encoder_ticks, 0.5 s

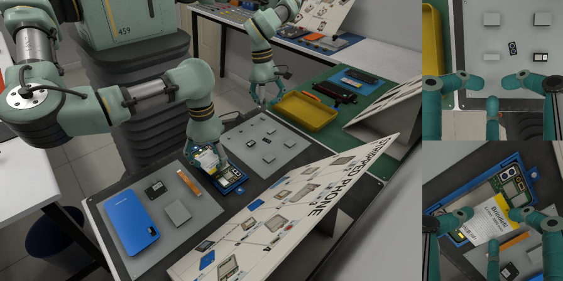R joints 74 19 -87 104 -146 104 -69, 481 -17 53, 15 7 -99, 50 -86 2, 56, tips 0 -38 146, 28 16 145, -32 21 147. L joints 79 57 -92 132 -151 100 -13, 439 254 90, 31 3 -95, 48 -87 13, 26, tips 0 21 133, 18 -11 132, -18 -10 133. Torso joints 416. Base. Camera 793 -271 517, -56 45 -70, 62 78 1
2894,2264,1054,3227,383,3234,1266,56,0,-38,146,28,16,145,-32,21,147,2949,2696,1005,3546,331,3185,1895,26,0,21,133,18,-11,132,-18,-10,133,416,0,0,2048

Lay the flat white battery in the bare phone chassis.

2910,2193,1044,3112,471,3275,1204,41,0,-29,144,22,12,143,-21,13,143,2949,2694,1004,3548,329,3187,1898,26,0,21,132,18,-11,133,-18,-11,133,416,0,0,2048
